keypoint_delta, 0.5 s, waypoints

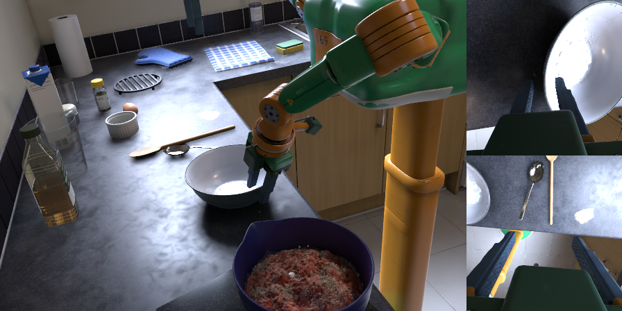R -118 237 1038, 0 100 0, -29 0 96, 80. L -8 480 692, -22 91 36, -49 -42 77, 30. Camera 542, -6 50 86, 99 12 0

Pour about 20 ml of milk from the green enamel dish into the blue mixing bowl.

R501500499499499501499499501 L511420479486489521510511483
